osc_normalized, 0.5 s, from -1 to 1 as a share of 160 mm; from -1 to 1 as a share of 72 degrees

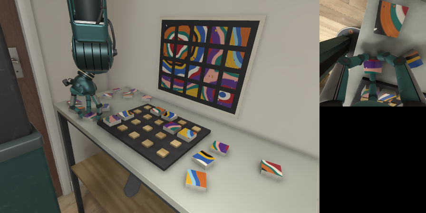R 180 280 860, 0 0 -100, 99 -15 0, 46, tips 0 -21 153, 18 11 153, -45 26 154. Base. Camera -110 -359 1194, 70 59 -41, 66 -75 6

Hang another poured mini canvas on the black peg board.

[0.000, 0.000, 0.000, 0.000, 0.000, 0.000, 0.63, 0.000, 0.014, -0.015, -0.009, -0.006, -0.011, 0.000, 0.000, 0.000, 0.000, 0.000, 0.000]
